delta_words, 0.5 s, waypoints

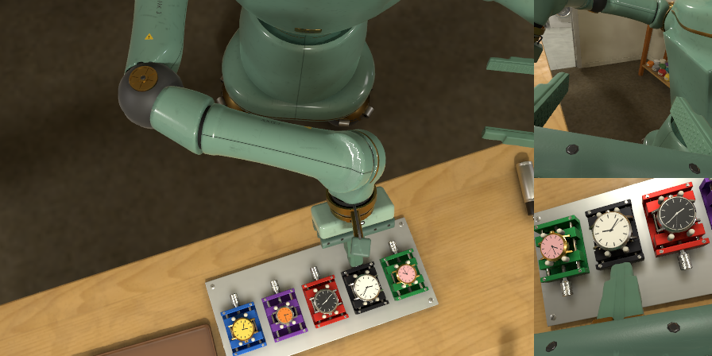R 143 801 69, 16 84 -53, -96 0 -29, 0. L 341 693 295, -97 16 20, 22 13 97, 110. Camera 1640, 0 97 24, 100 0 0

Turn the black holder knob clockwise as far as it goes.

R left 13 down 3 near 5 tipaway 0 open 1 L left 1
